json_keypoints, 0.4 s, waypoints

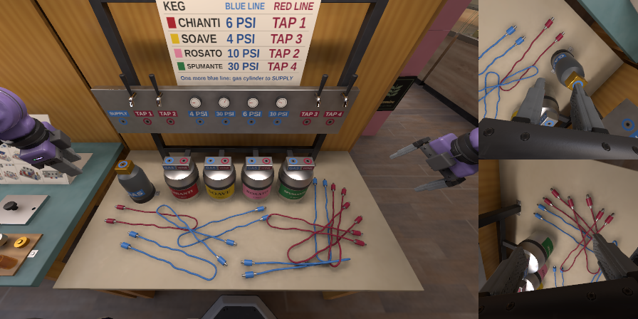R 456 -478 334, 31 15 -94, -85 -41 -34, 94. L 453 464 353, 20 5 -98, 87 45 20, 38. Base. Head 1 48. Camera 129 1 740, 67 1 -74, 1 -100 0
{"right": {"points": [418.4, -495.0, 446.3, 503.9, -454.5, 353.1, 407.3, -500.7, 314.1]}, "left": {"points": [428.3, 458.2, 470.4, 478.0, 477.5, 359.0, 427.5, 451.0, 347.1]}, "base": [0.0, 0.0, 0.000], "head": [0.010, 0.838]}

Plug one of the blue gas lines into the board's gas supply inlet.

{"right": {"points": [418.6, -494.8, 446.3, 504.1, -454.3, 353.0, 407.5, -500.6, 314.0]}, "left": {"points": [418.1, 493.1, 446.6, 481.0, 487.8, 340.5, 428.7, 466.3, 326.5]}, "base": [0.1, 0.0, 0.001]}
